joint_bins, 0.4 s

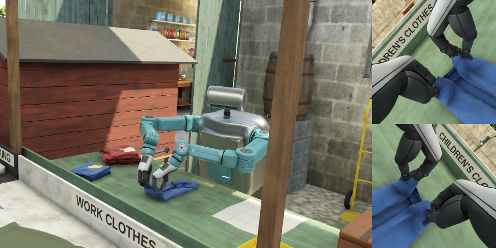R joints 106 24 -93 84 73 -58 41, 637 -44 55, -9 5 -99, 90 43 -6, 0, tips 15 44 122, 20 57 125, 4 52 123. L joints 100 25 -84 88 62 -69 53, 631 54 55, -9 -5 -99, -96 26 7, 0, tips 13 -48 120, 19 -57 125, 4 -53 123. Torso joints 167. Base. Camera 1714 1291 718, -69 -70 -20, -72 69 6

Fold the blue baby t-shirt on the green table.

133 147 130 172 107 125 158 0 128 128 128 128 128 128 128 128 128 130 141 131 168 112 118 156 0 128 128 128 128 128 128 128 129 128 128 128 128 128
